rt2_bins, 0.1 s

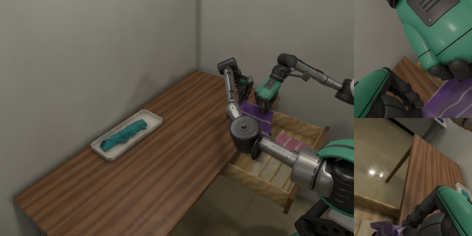R 472 -37 991, -1 -1 -100, 1 100 -1, 0, tips 14 35 126, 24 45 124, 6 48 126, -10 43 56, -22 42 51. L 595 -36 993, 1 -1 -100, 1 100 -1, 0, tips 15 -37 125, 24 -49 125, 7 -48 126, -10 -43 56, -22 -42 51. Base. Camera -44 808 1708, 63 -47 -62, -62 -79 -4

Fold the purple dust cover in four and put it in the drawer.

0 123 127 127 130 128 130 255 128 128 128 128 128 128 128 128 128 128 128 128 128 128 128 122 129 126 128 128 130 255 128 128 128 128 128 128 128 128 128 128 128 128 128 128 128 128 128 128
